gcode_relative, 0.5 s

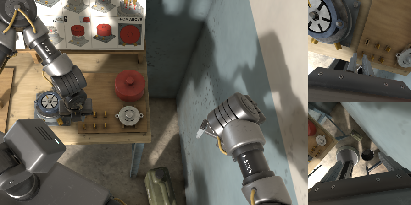R 402 -374 341, 0 0 -100, 0 -100 0, 110. L 362 97 64, 0 0 -100, 56 -83 0, 17. Camera 17 -257 1210, 43 11 -90, 44 -89 10

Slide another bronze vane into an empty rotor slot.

T2 G91 G1 X-1.9 Y-16.4 Z-11.8 A0.3 B0.1 C-3.5 S16.8
